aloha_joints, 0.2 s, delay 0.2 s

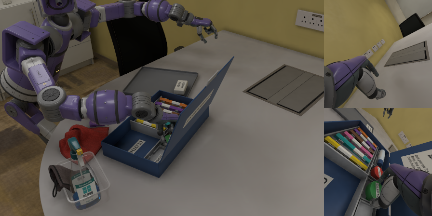R joints 103 46 -71 70 96 -54 -57, 660 -230 53, 24 -10 -97, 38 93 0, 31, tips 15 15 124, 15 77 125, 6 45 63, -10 43 55. L joints 103 72 -68 87 45 -41 46, 661 474 168, 39 11 -92, -89 -24 -40, 27, tips 15 -18 125, 15 -76 126, 6 -44 74, -10 -40 66. Torso joints 317. Base. Camera 966 -1146 847, -28 78 -56, 95 32 -4
[1.799, 1.256, -1.188, 1.511, 0.784, -0.723, 0.797, 0.29, 0.015, -0.018, 0.125, 0.015, -0.076, 0.126, 0.006, -0.044, 0.074, -0.010, -0.040, 0.066, 1.803, 0.796, -1.241, 1.224, 1.674, -0.950, -1.003, 0.32, 0.015, 0.015, 0.124, 0.015, 0.077, 0.125, 0.006, 0.045, 0.063, -0.010, 0.043, 0.055, 0.317, 0.000, 0.000, 0.000]

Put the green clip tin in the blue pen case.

[1.799, 1.256, -1.188, 1.511, 0.784, -0.723, 0.797, 0.29, 0.015, -0.018, 0.125, 0.015, -0.076, 0.126, 0.006, -0.044, 0.074, -0.010, -0.040, 0.066, 1.789, 0.790, -1.239, 1.215, 1.672, -0.939, -1.013, 0.17, 0.016, 0.028, 0.122, 0.017, 0.063, 0.123, 0.006, 0.045, 0.063, -0.010, 0.042, 0.056, 0.317, 0.000, 0.000, 0.000]
